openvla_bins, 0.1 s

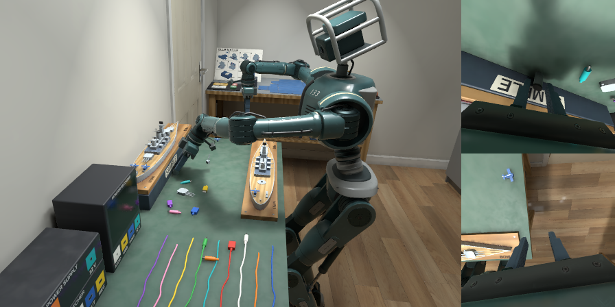R 81 -220 1693, -2 91 42, -6 -42 91, 42. L -209 48 1354, -54 79 29, 14 43 -89, 30. Base. Camera 655, 3 -91 -42

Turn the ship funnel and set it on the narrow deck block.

128 128 128 128 128 128 98 128 129 128 128 128 128 70 128 128 128
